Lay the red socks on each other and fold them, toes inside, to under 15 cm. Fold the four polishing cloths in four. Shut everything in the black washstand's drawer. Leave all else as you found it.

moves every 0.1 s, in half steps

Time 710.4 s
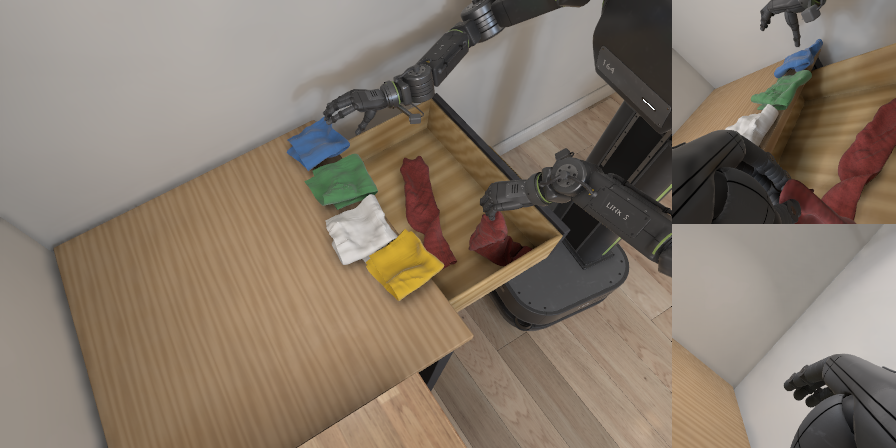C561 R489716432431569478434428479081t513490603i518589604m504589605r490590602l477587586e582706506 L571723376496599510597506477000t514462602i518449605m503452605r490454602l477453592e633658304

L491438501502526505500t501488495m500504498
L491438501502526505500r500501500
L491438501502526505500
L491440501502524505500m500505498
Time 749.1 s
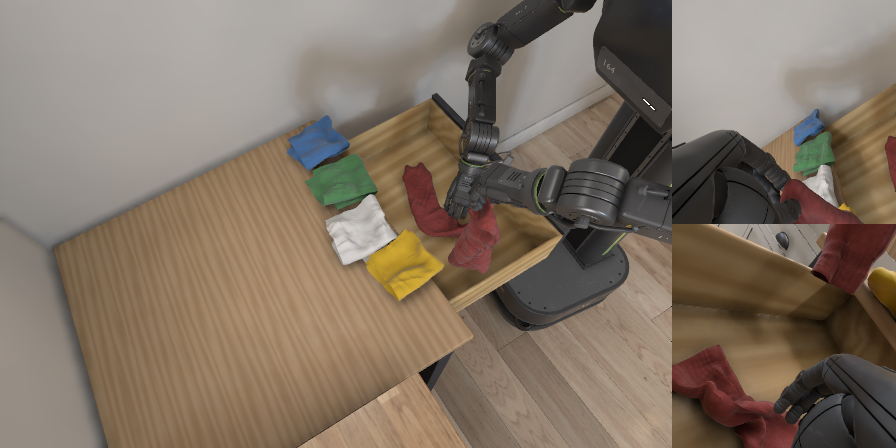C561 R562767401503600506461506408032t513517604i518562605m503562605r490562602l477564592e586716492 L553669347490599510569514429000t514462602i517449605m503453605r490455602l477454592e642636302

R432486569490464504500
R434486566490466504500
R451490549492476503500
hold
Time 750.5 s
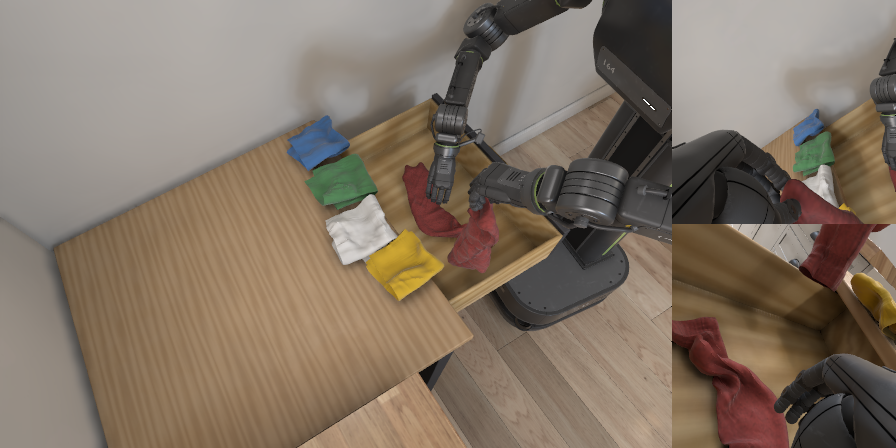C561 R552765411500600500478500402033t513517604i518562605m503562605r490563602l477564592e585711501 L553669347490599510569514429000t514462602i517449605m503453605r490455602l477454592e642636302

hold
hold
hold
hold
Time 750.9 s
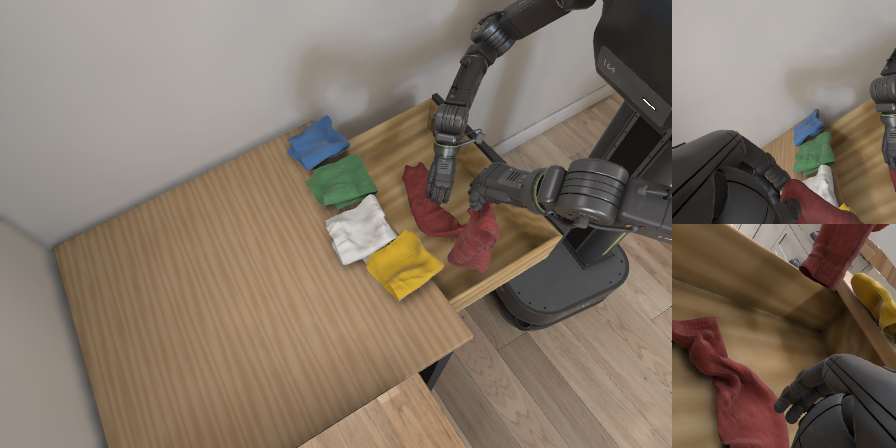C561 R552765411500600500478500402033t513517604i518562605m503562605r490563602l477564592e589714500 L553670347490599510569514429000t514462602i517449605m503453605r490455602l477454592e642636302

hold
R524504478502506501500
R550508453503512499500
R569512433504518500500
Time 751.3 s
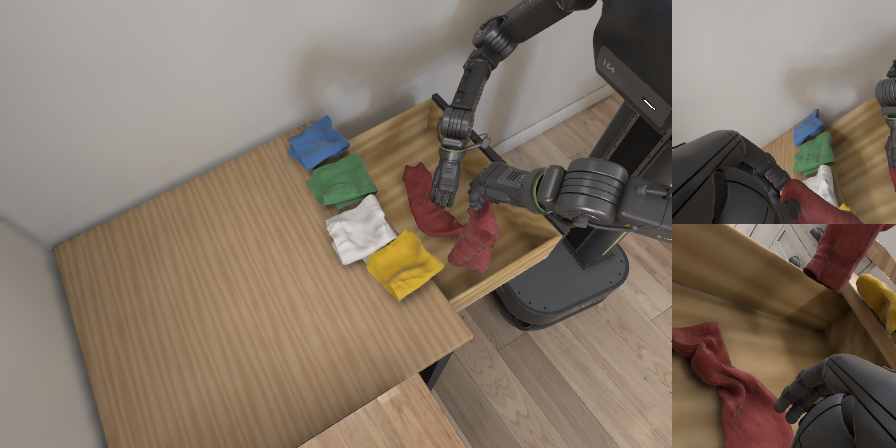C561 R556766407501600501474501403033t513517604i518562605m503562605r490563602l477564592e590716498 L553669347490599510569514429000t514462602i517449605m503453605r490455602l477454592e642636302

R578512426505520498500t500501500r500499500l500499500
R579514424505522498500i500499500m500499500
R578514426505520498500
R564518440503516499500
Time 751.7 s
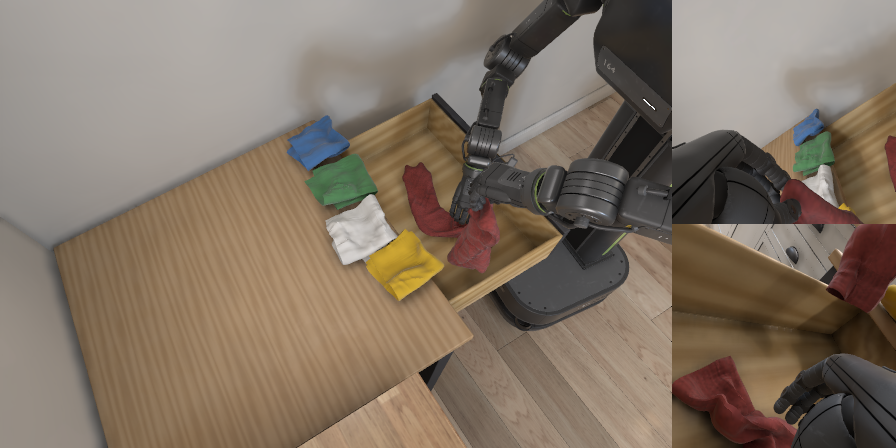C561 R568768395502600504464505407032t513517604i518562605m503561605r490562602l477564592e597723488 L553669347490599510569514429000t514462602i517449605m503453605r490455602l477454592e642636302

R549526455502512501500
R537532468500510500500
R530534474500508500500
R522534483
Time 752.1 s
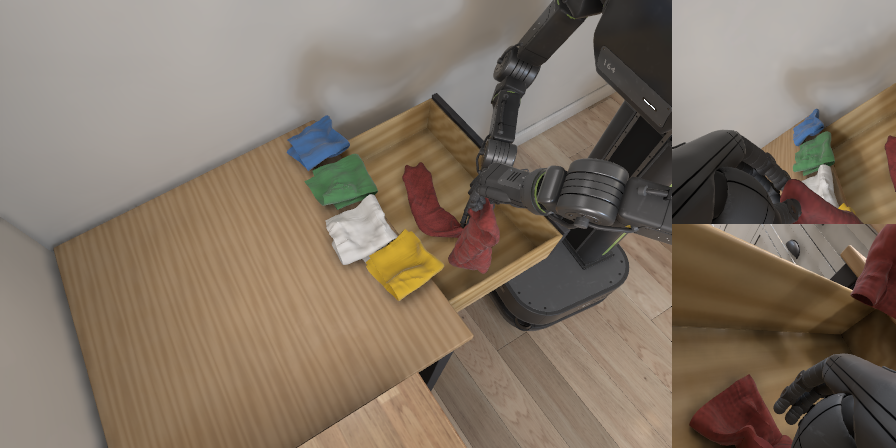C561 R573773390503600505459505409031t513517604i518561605m503561605r490562602l477563592e603727481 L553669347490599510569514429000t514462602i517449605m503453605r490455602l477454592e642636302

R513534490
R505536498
R502534501
R501524503
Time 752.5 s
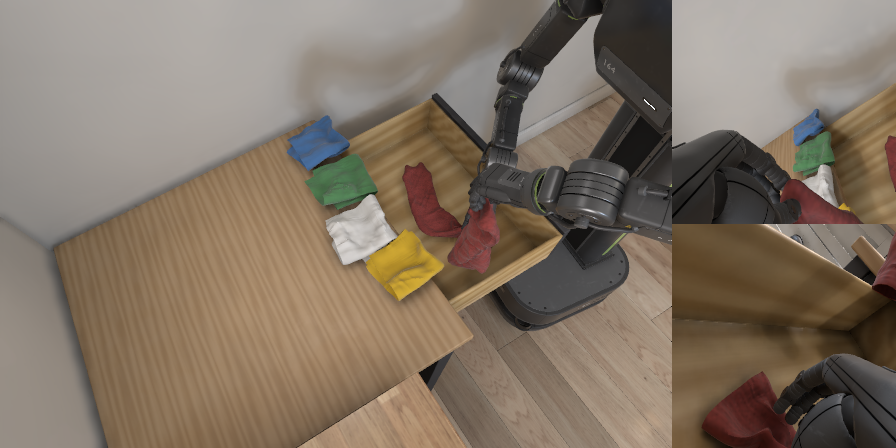C561 R575779389503600505458505409031t513517604i518561605m503561605r490562602l477563592e605728479 L553670347490599510569514429000t514462602i517449605m503453605r490455602l477454592e642636302

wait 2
Rt500502500i500498500m500498500r500498500l500498500
Rt500505499i500497500m500499500
Rt500502500i500498500m500498500
Rt500507499i500497500
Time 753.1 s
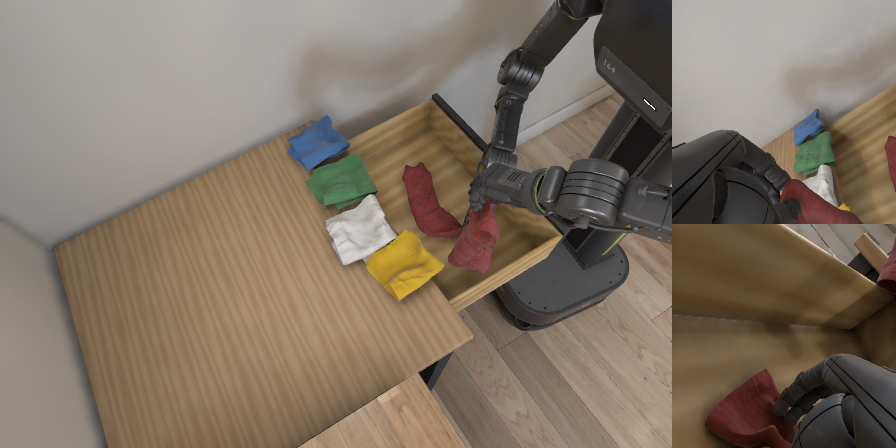C561 R575780389503600505458505409026t513521604i517559605m503560605r490560602l476562592e605728479 L553669347490599510569514429000t514462602i517449605m503453605r490455602l477454592e642636302

Rt500500501m500498500r500498500l500498500
Rt500504500i500497500r500494500l500494500
Rt501511497i500493498m500496499r500493500l500493500
Rt500502500i500498500m500496500r500497500l501497500
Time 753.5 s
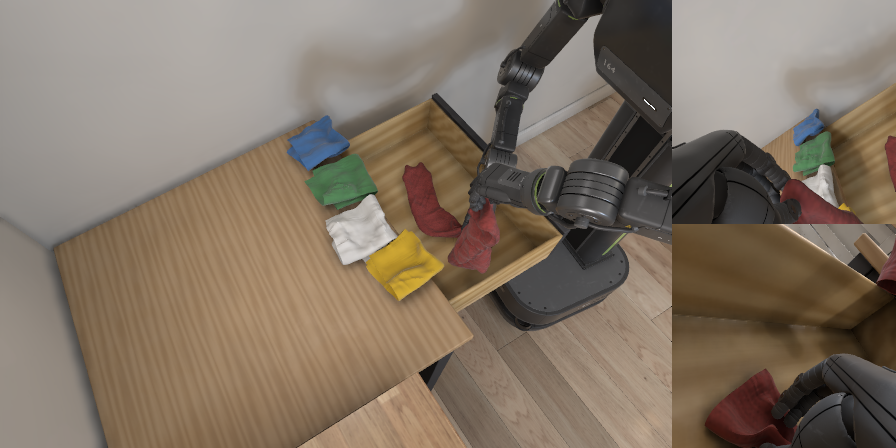C561 R575780389503600505458505409019t513525604i517555605m503558605r490555602l476557592e605728479 L553670347490599510569514429000t514462602i517449605m503453605r490455602l477454592e642636302

Rt500508498i500496499m500498500r500497500l501497500
Rt499495502i500502501r500501500l500501500
Rt500502500i500499500m500499500r500497500l500497500
Rt501511497i500494499m500496499r500497500l500497500
Rt500499500i500500501m500499500r500499500l500499500
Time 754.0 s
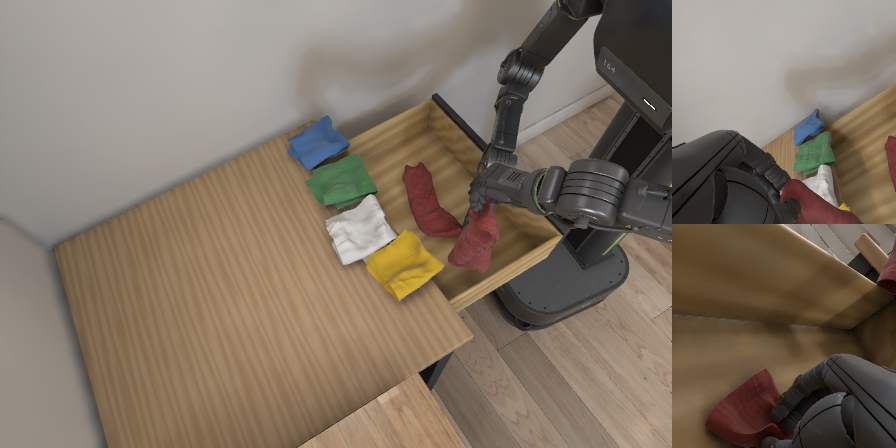C561 R575780389503600505458505409011t513530603i517552605m503554605r490552602l477554592e605728479 L553670347490599510569514429000t514462602i517449605m503453605r490455602l477454592e642636302

Rt501507498i500496499m500498500r500498500l500498500
Rt501513495i500493498m501496499r500497500l500497500
Rt503524489i499487495m501493498l500497500
Rl500498500
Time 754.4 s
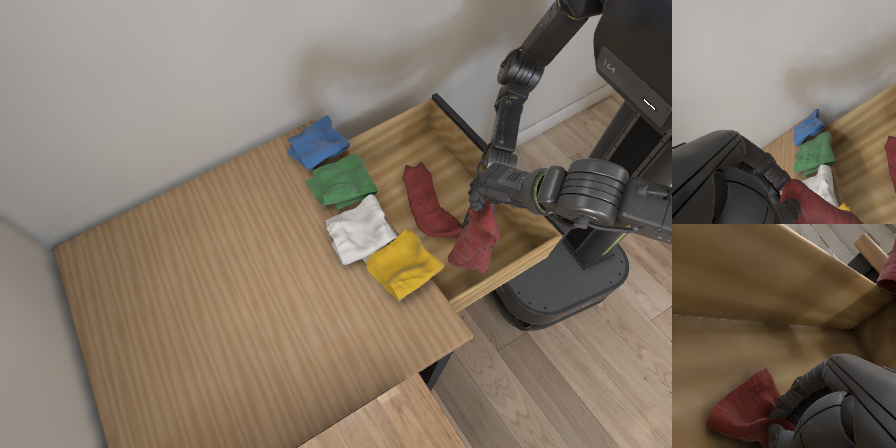C561 R575780389503600505458505409000t514538601i518549604m504551604r490549602l477551592e605728479 L553670347490599510569514429000t514462602i517449605m503453605r490455602l477454592e642636302

Rt502516492m500495498r500498500l500498500
Rt503517491i500488495m500494498r500498500
Rt503519489i500486494m500493497l500498500
Rt504522487i500484494m500492497
Rt504524485i500483492m500491496r500499500
Rt504525484i500482492
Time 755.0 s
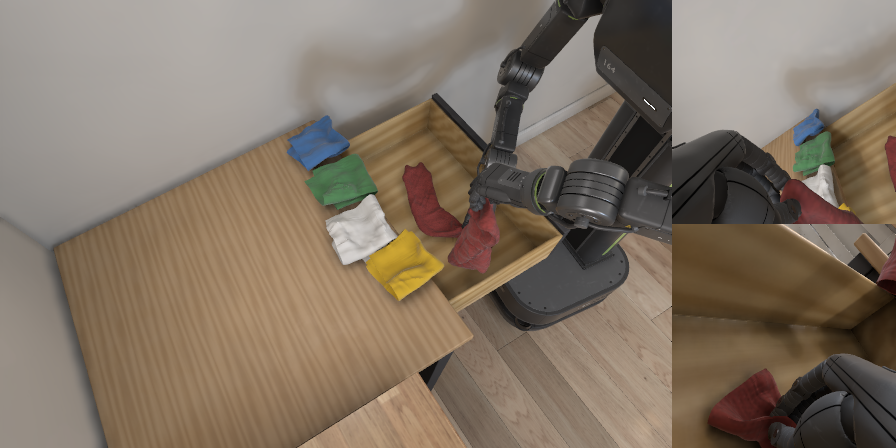C561 R575780389503600505458505409000t514540601i519549605m503550604r490547602l477548592e605728479 L553669347490599510569514429000t514462602i517449605m503453605r490455602l477454592e642636302

Rm501491497r500498500l500499500
Rt503522486l500498500
Ri498481492m501493498
hold
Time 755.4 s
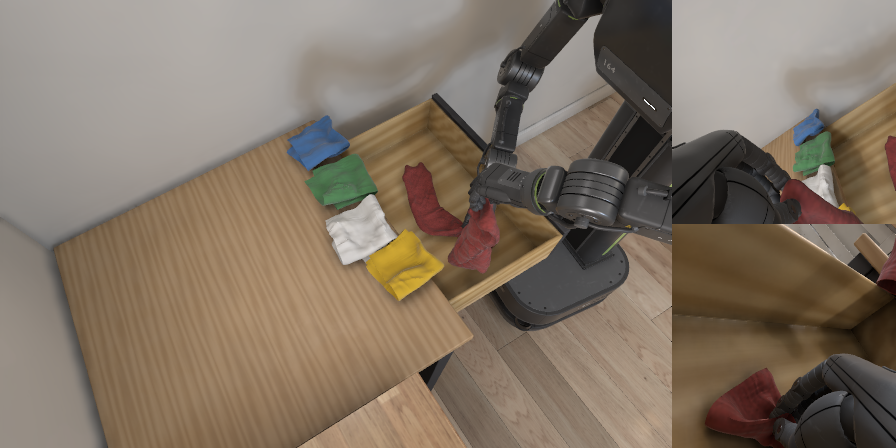C561 R575780389503600505458505409000t512543599i517550605m503548603r490545602l476547592e605728479 L553669347490599510569514429000t514462602i517449605m503453605r490455602l477454592e642636302

Ri498480491m501492497r500499500
Rt503522485m501491496l500499500
Rr500499500
Rr500499500
Ri495480491
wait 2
R504484500503500499500
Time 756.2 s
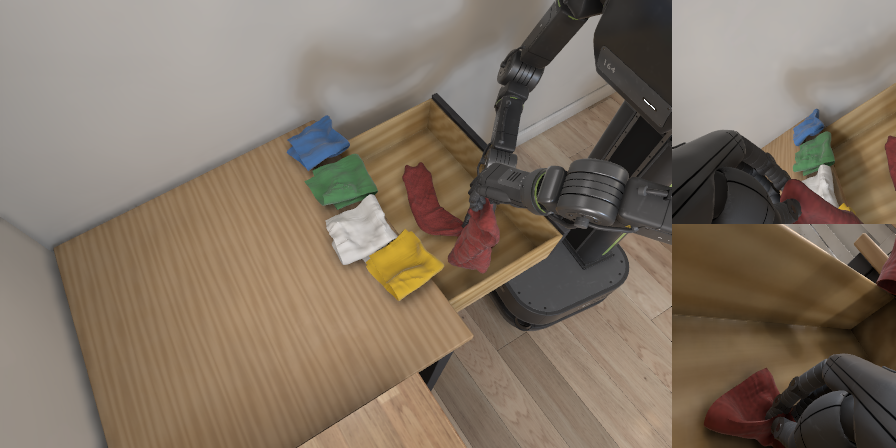C561 R575780389503600505458505409000t513543600i520549605m504547604r490544602l476545592e605728479 L553669347490599510569514429000t514462602i517449605m503453605r490455602l477454592e642636302

R509470499505500498500t504523485
R511458500508500497500
R511454500508500497500l501499500
R512456498510500498500r500499500
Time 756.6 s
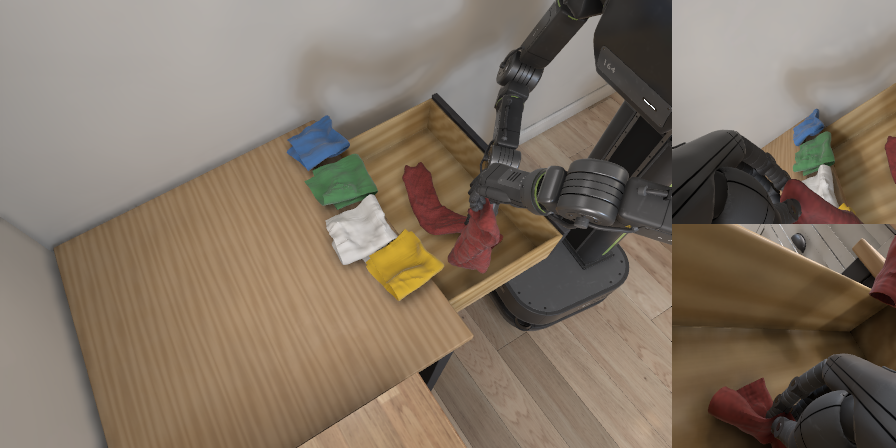C561 R576775389504600508458509410000t513544600i520549606m504548605r490543602l477545592e604728478 L553670347490599510569514429000t514462602i517449605m503453605r490455602l477454592e642636302

R512458498510500496500i496479490
R514462497510500496500
R514464497511500494500
R514466497511500494500
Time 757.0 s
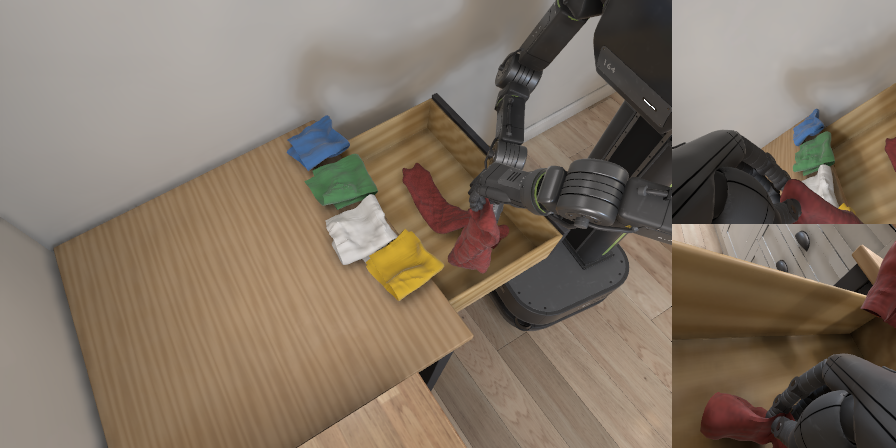C561 R578769388506599514458515410000t514544600i520549606m504548605r490543602l477544592e603728476 L553670346490599510569514429000t514462602i517449605m503453605r490455602l477454592e642636302

R513468499511500494500
R509476499
R506484500
hold
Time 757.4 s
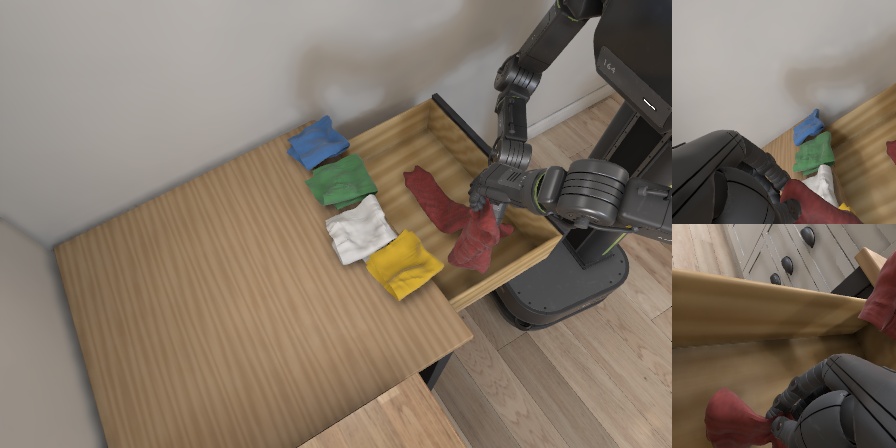C561 R580765388509598518459520411000t514544600i520549606m504548605r490543602l477544592e602728473 L553670346490599510569514429000t514462602i517449605m503453605r490455602l477454592e642636302

hold
hold
hold
hold
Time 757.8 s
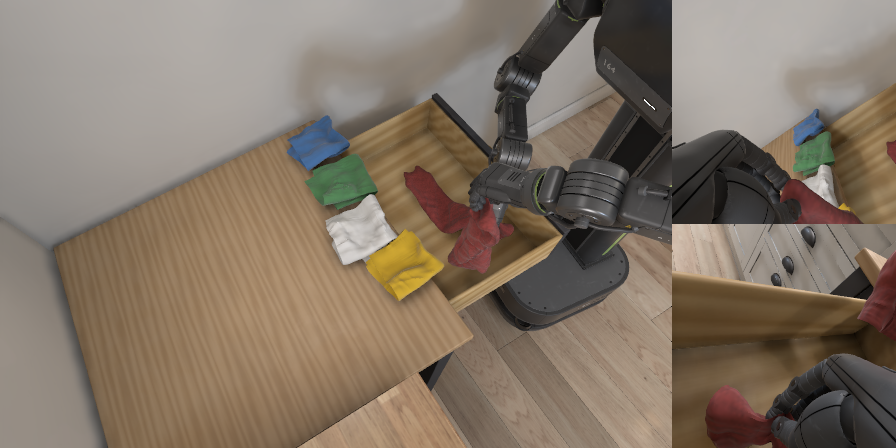C561 R580764388509598519459521411000t514544600i520549606m504548605r490543602l477544592e602727473 L553669346490599510569514429000t514462602i517449605m503453605r490455602l477454592e642636302

hold
hold
hold
hold
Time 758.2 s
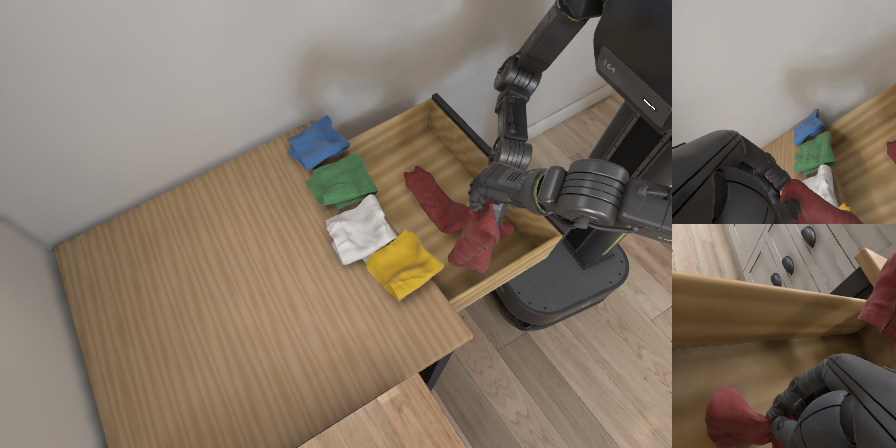C561 R580764388509598519459521411000t514544600i520549606m504548605r490543602l477544592e602727473 L553670346490599510569514429000t514462602i517449605m503453605r490455602l477454592e642636302

hold
hold
hold
hold
R498512499502500501500
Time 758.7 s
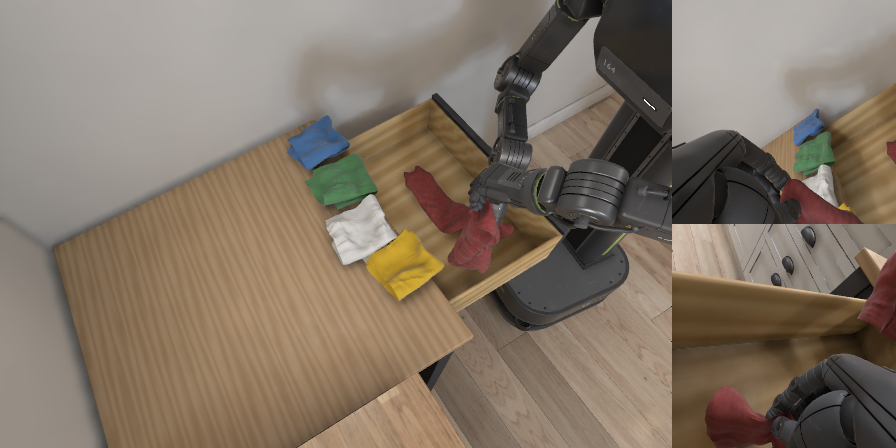C561 R580764388509598519459521411000t514544600i520549606m504548605r490543602l477544592e602727473 L553670346490599510569514429000t514462602i517449605m503453605r490455602l477454592e642636302

R496522498504500500500
R493532497505500498500
R493534497505500498500e485496489
R490532492e477492488
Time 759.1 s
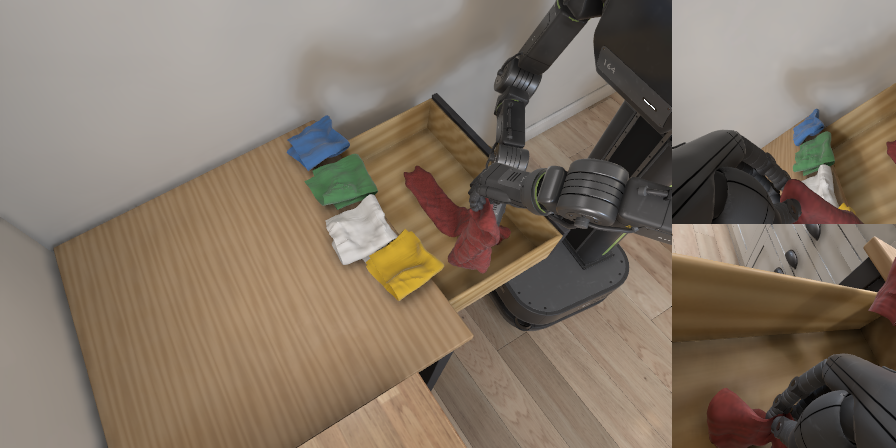C561 R579769388510597521459523412000t514544600i520549606m504548605r490543602l477544592e601727471 L553670346490599510569514429000t514462602i517449605m503453605r490455602l477454592e642636302

R486526488e473490487
R485524485e474490485
R483522484e473490482
R484522482e473488482
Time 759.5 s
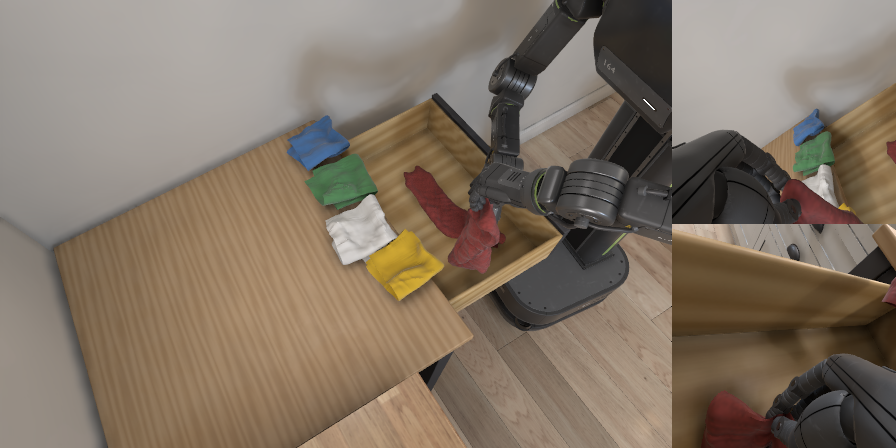C561 R577773385510597522459524412000t514544600i520549606m504548605r490543602l477544592e597726469 L553670346490599510569514429000t514462602i517449605m503453605r490455602l477454592e642636302

R482520482e473488480
R482520482e476488479
R480518481497502501500e478488480
R478516480e478488480
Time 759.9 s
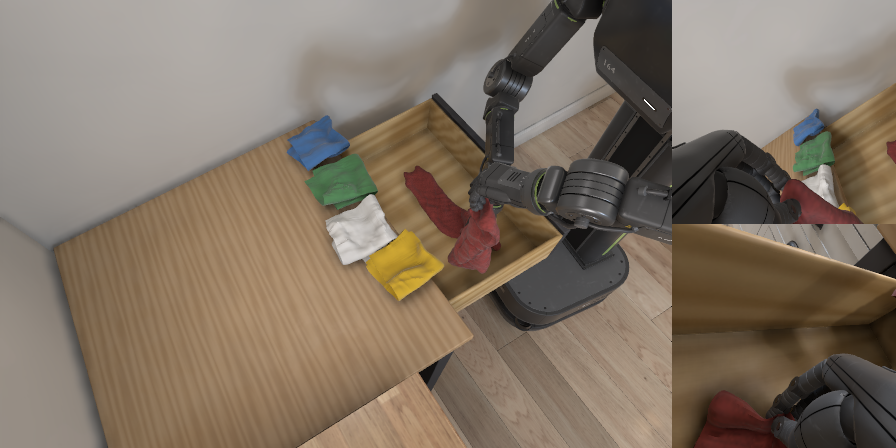C561 R573776382510597522459524412000t514544600i520549606m504548605r490543602l477544592e593724466 L553669346490599510569514429000t514462602i517449605m503453605r490455602l477454592e642636302

R478516480495504502500e480488481
R476514479495504502500
R478514480495504502500
R481512483492504503500
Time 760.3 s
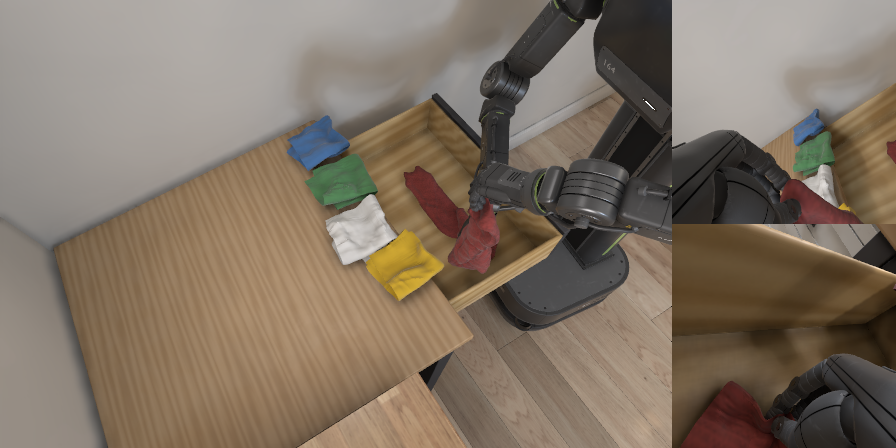C561 R570779378510598520457522412000t514544600i520549606m504548605r490543602l477544592e591722463 L553669346490599510569514429000t514462602i517449605m503453605r490455602l477454592e642636302

R483510484491504505500
R484508487489504506500
R486506488489504506500
hold
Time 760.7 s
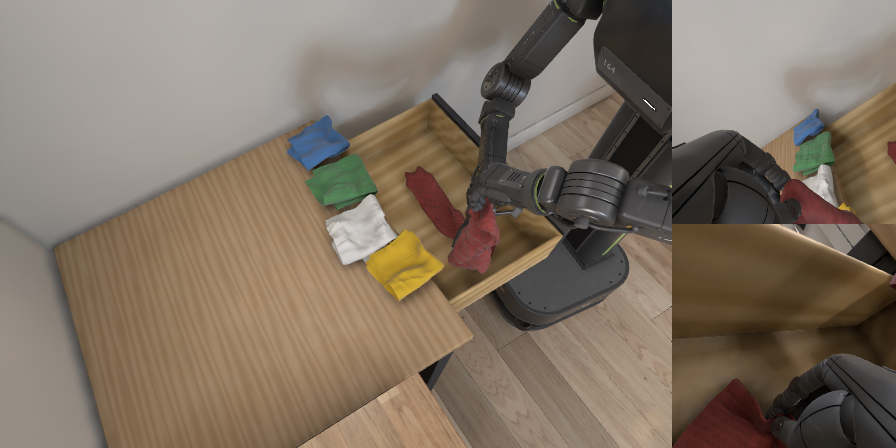C561 R567781375507599514455516412000t514544600i520549606m504548605r490543602l477544592e591723462 L553670346490599510569514429000t514462602i517449605m503453605r490455602l477454592e642636302

hold
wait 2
Rt504522485
R499500502t502515491i497484493m500493497r500502500l499501500
Rt500498500i497493497m500498499r500505500l499505500
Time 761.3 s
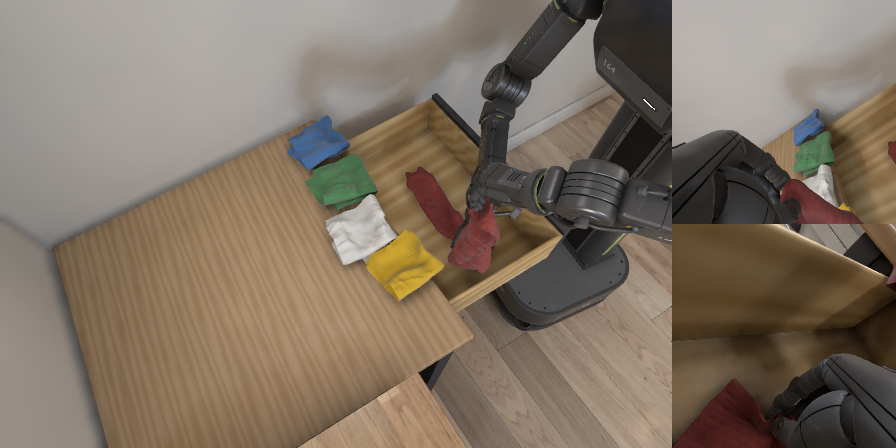C561 R566781375507599512454514412000t514544600i520549606m504548605r490543602l477544592e592723462 L553670346490599510569514429000t514462602i517449605m503453605r490455602l477454592e642636302

R498498499t499485504i498501499m500503500r500507500l499508500
Rt499483505i497502500m500504501r500507500l501506500
Rt499481505i498501500m500504501l500505500
Rt500490502i499502501m500503501r500504500l500504500
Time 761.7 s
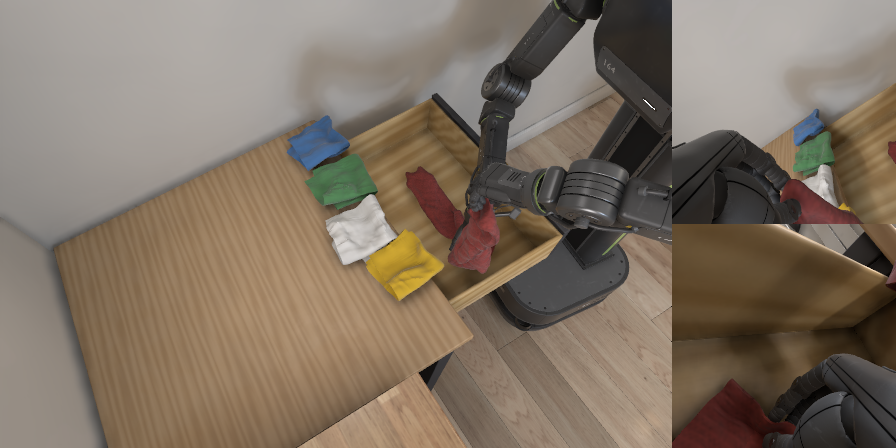C561 R566781374507599512454514412007t513531604i518550605m503550605r490550602l477551592e591723462 L553670346490599510569514429000t514462602i517449605m503453605r490455602l477454592e642636302

Ri500503500m500503500r500504500l500504500
R500498500
hold
Rl500501500
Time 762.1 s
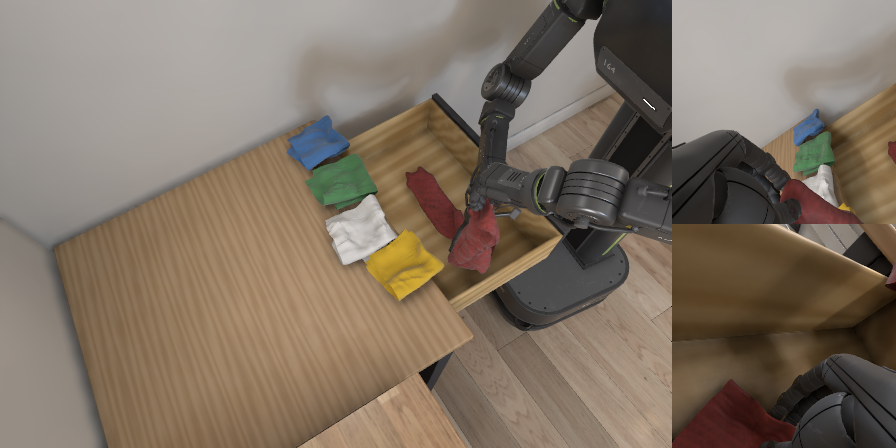C561 R566781374507599512454514412017t513524605i518554605m503554605r490554602l477555592e591722461 L553670346490599510569514429000t514462602i517449605m503453605r490455602l477454592e642636302

Rt500500499
Rt500499500i500502500m500502500r500502500l500502500
Rt500498500i500503500m500503500r500503500l500503500
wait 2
R499496502t500498500i500501500m500502500r500502500l500502500
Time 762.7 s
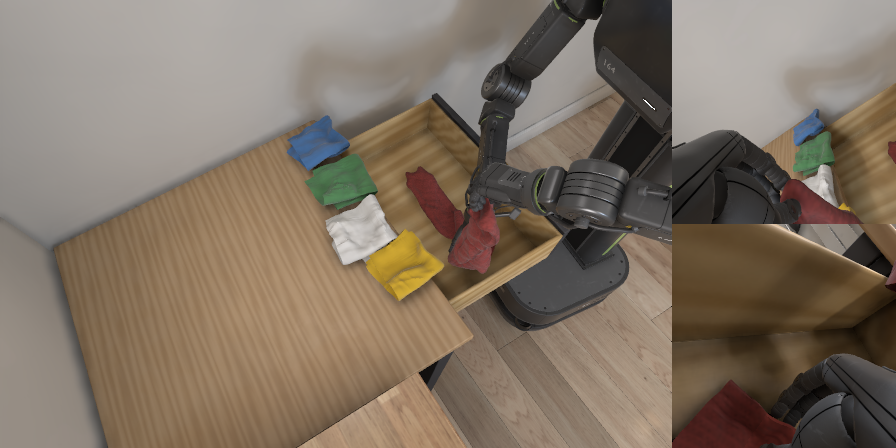C561 R566781374507599512454514412022t513523605i518557605m503557605r490557602l477559592e591722461 L553670346490599510569514429000t514462602i517449605m503453605r490455602l477454592e642636302

R500480506497496501500t500497500i500502500m500502500l500502500
R498460510497494503500t500498500
R496446514495492502500t500496500i500503500m500503500r500503500l500503500
R494442519495490502500t500498500i500502500m500501500r500502500l500502500
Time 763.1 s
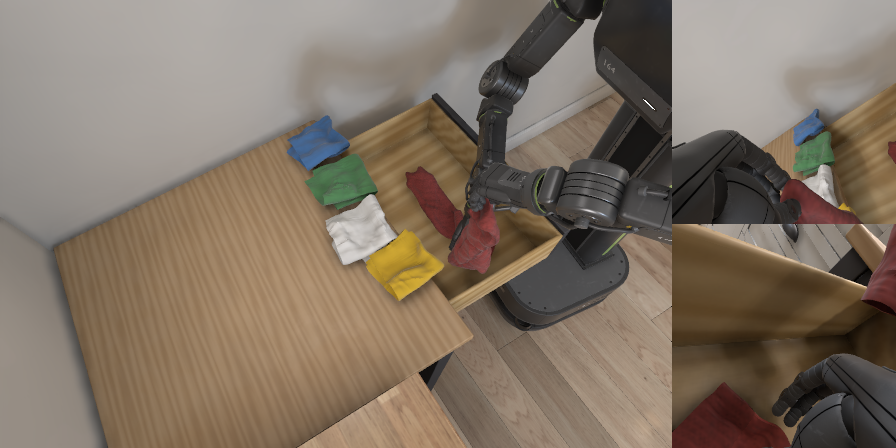C561 R565775375505599511457512411027t513519605i518559605m503559605r490560602l477561592e590722464 L553670346490599510569514429000t514462602i517449605m503453605r490455602l477454592e642636302

R483450541495486502500t500497500i500502500m500502500r500503500l500503500
R471462566495482502500
R461470583493478501500i500502500m500502500
R457474593493476501500t500499500r500501500l500501500
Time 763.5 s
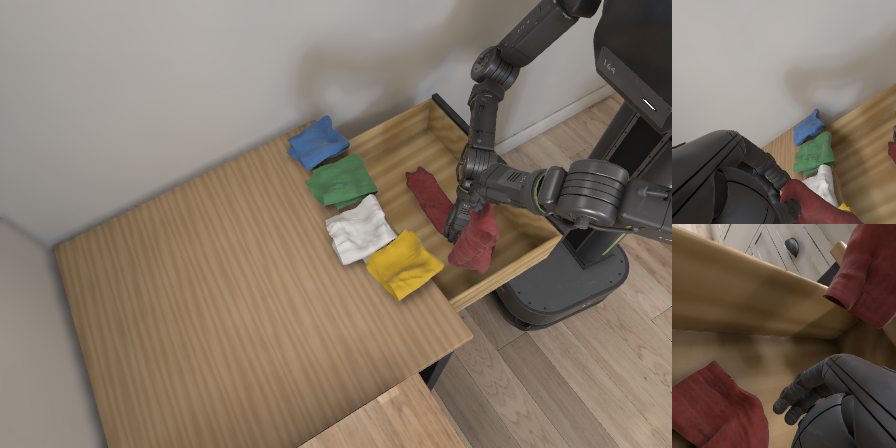C561 R561769385503600508465508407031t512517605i518561605m503561605r490562602l477564592e586720474 L553670346490599510569514429000t514462602i517449605m503453605r490455602l477454592e642636302

R456474596493474501500
R456474596495474502500t500499500i500501500m500501500r500501500l500501500
R456474596495474502500
R458476591495476502500
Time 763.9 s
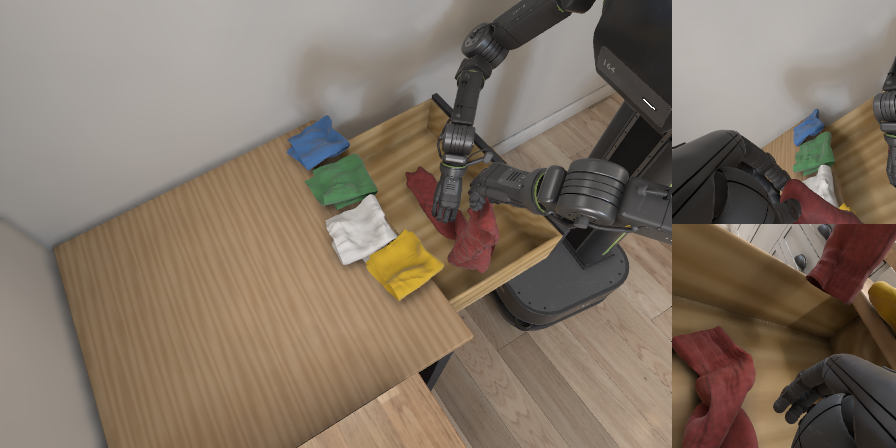C561 R553765400501600505479505402033t512517605i518562605m503562605r490563602l477564592e582714489 L553669347490599510569514429000t514462602i517449605m503453605r490455602l477454592e642636302

R470482568496482500500
hold
hold
hold
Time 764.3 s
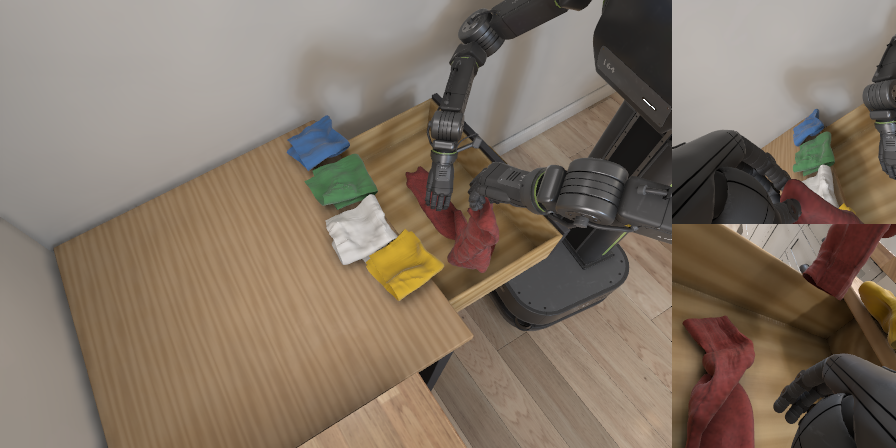C561 R550764406500600503485503401033t512517605i518562605m503562605r490563602l477564592e580710496 L553669347490599510569514429000t514462602i517449605m503453605r490455602l477454592e642636302

hold
hold
hold
Re509512493
Re527528487
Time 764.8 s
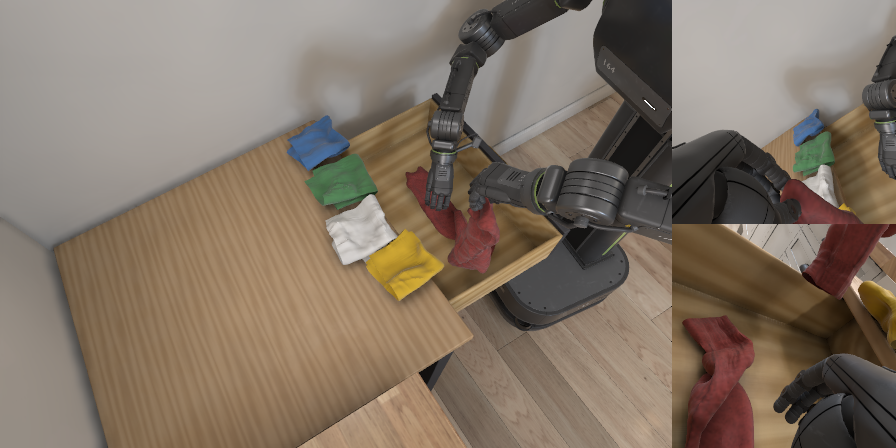C561 R550764406501600503485503401033t512517605i518562605m503562605r490563602l477564592e580710496 L553670347490599510569514429000t514462602i517449605m503453605r490455602l477454592e642636302

Re543542479
Re555550473
Re550544473
hold
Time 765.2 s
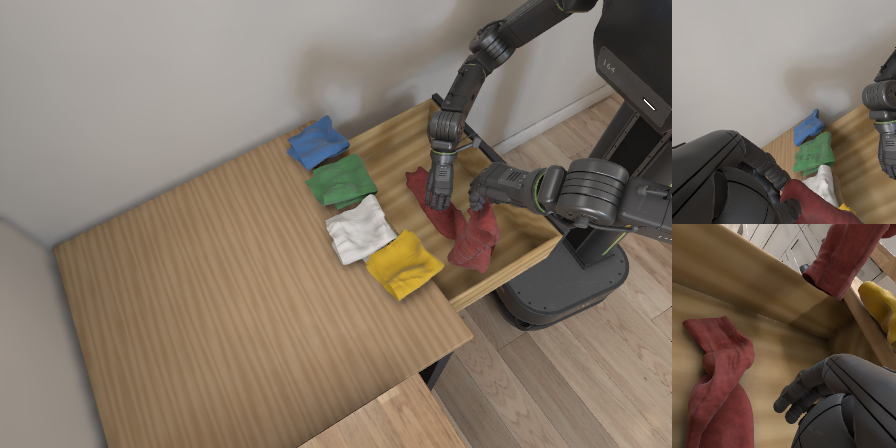C561 R550764406501600503485503401033t512517605i518562605m503562605r490563602l477564592e587717493 L553669347490599510569514429000t514462602i517449605m503453605r490455602l477454592e642636302

hold
hold
hold
hold
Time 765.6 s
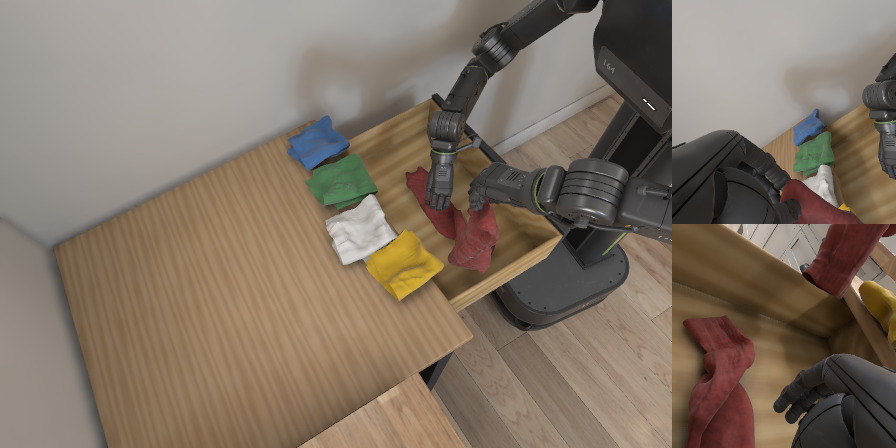C561 R550764406501600503485503401033t512517605i518562605m503562605r490563602l477564592e589718492 L553669347490599510569514429000t514462602i517449605m503453605r490455602l477454592e642636302

R482502534502492501500
R464504565506482500500
R447508591508476501500
R443508600509472499500
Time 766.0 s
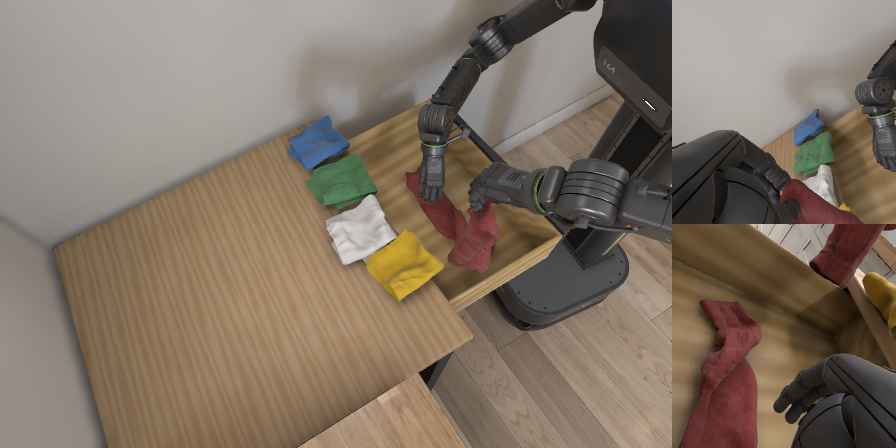C561 R545765416500600506494506400033t512517605i518562605m503562605r490563602l477564592e587715496 L553669347490599510569514429000t514462602i517449605m503453605r490455602l477454592e642636302

R440508603507472499500
R443508600507472499500
R459504574504480500500
hold
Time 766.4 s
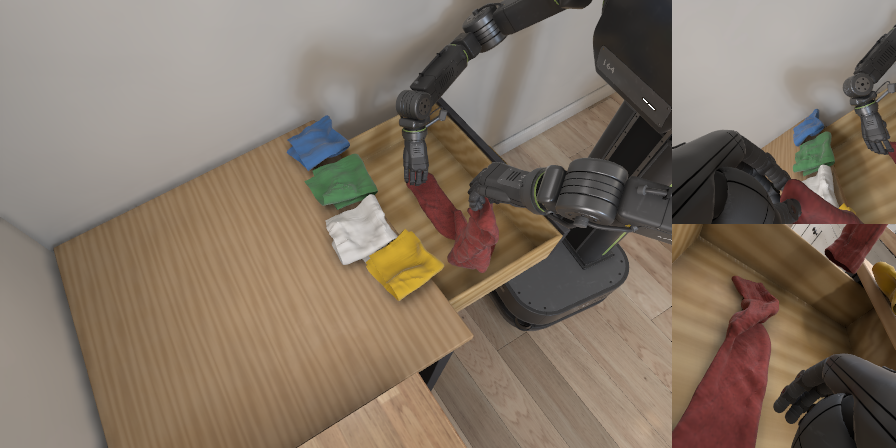C561 R536766430499600509508509401033t512517605i518562605m503562605r490563602l477564592e583710501 L553669347490599510569514429000t514462602i517449605m503453605r490455602l477454592e642636302

hold
R498500506502498501500
hold
R502498501
R503500497500498500500
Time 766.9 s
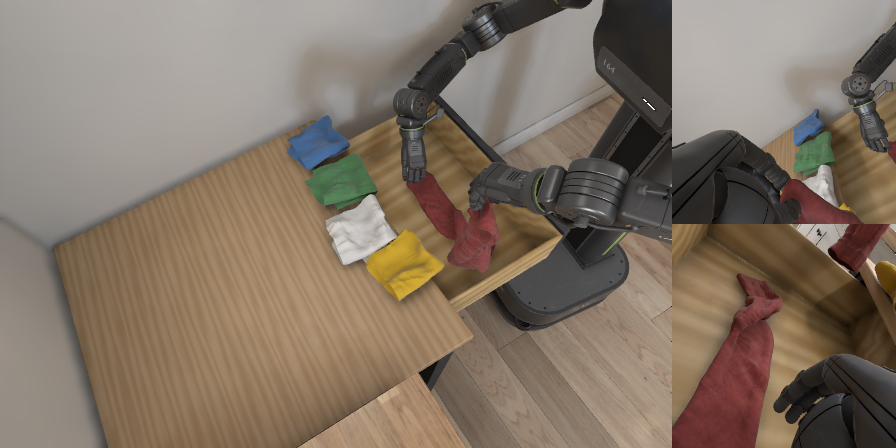C561 R536766431499599510509510401033t512517605i518562605m503562605r490563602l477564592e582709502 L553669347490599510569514429000t514462602i517449605m503453605r490455602l477454592e642636302

R517504475496488498500
R532512448492478499500
R542516429490468498500
R549518419488464497500
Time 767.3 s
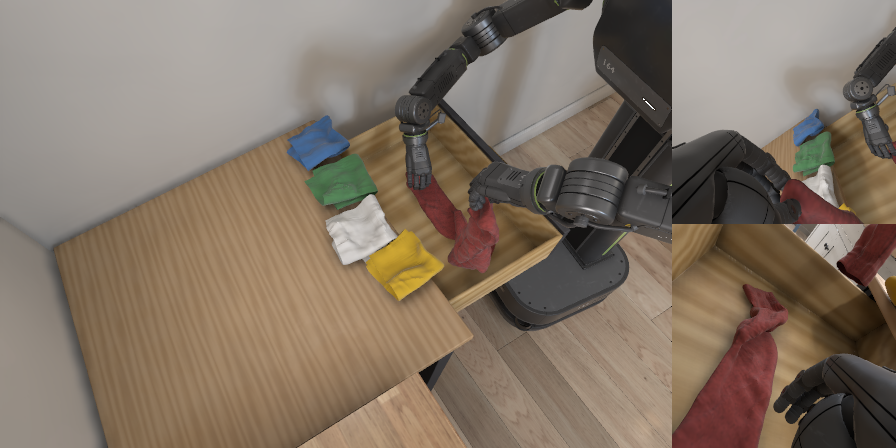C561 R539768425499600507519507402033t512517605i518562605m503562605r490563602l477564592e582711498 L553669347490599510569514429000t514462602i517449605m503453605r490455602l477454592e642636302

R550518417488462497500
R549520419488464497500
R542528431490468498500
R534538445494474498500
